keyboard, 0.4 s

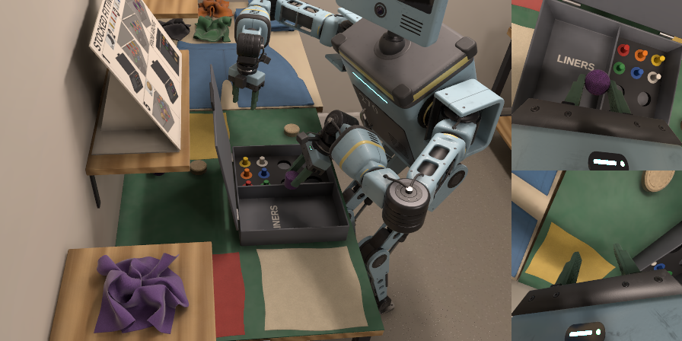R -3 1003 1444, -5 100 -3, 85 2 -53, 60. L 144 1013 1096, -54 84 -8, -14 0 99, 41. Base. Camera 1126, 2 67 74, 100 -3 0

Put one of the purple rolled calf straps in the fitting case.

R> a8 f3 s3 k1 e12 L> a2 f4 w38 e1 x5
